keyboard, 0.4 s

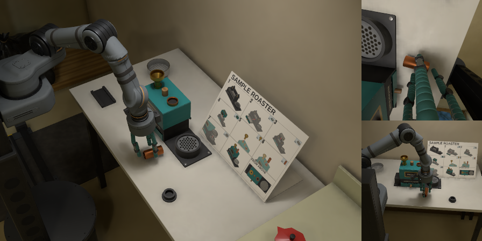R -128 1328 1159, 9 99 4, -11 5 -99, 60. Base. Camera 1368, 0 71 71, 100 0 0

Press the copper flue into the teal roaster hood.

> d1 f14
